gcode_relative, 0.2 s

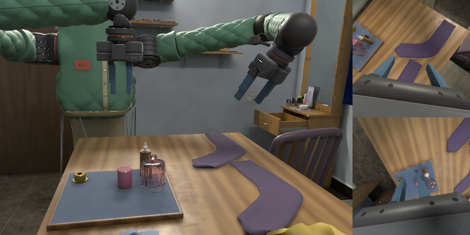R 708 114 227, 0 0 -100, 13 99 0, 29. L 722 469 206, -36 -38 -85, -43 88 -20, 83. Base. Camera 1465 103 324, -95 20 -22, 20 98 2

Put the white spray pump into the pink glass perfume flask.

T1 G91 G1 X19.8 Y17.0 Z-18.5 A-0.2 B0.3 C-2.3 S28.7
T2 G91 G1 X28.6 Y-45.9 Z-17.4 A-4.8 B8.2 C6.5 S83.0
